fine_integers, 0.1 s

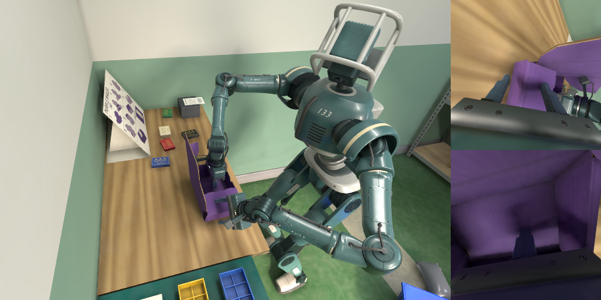R 463 -47 15, 4 4 -100, 3 -100 -4, 0. L 493 136 78, 43 -62 -66, 1 -72 69, 64. Base. Camera 697 683 832, -27 -73 -63, -95 30 6
46284,-4677,1494,-31007,-466,-564,0,49262,13588,7811,23354,2246,5198,6438,0,0,0

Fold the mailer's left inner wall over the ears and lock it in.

46354,-4695,13,-30972,-454,-612,47,49720,11869,7834,24184,2278,6033,5501,-4,11,1
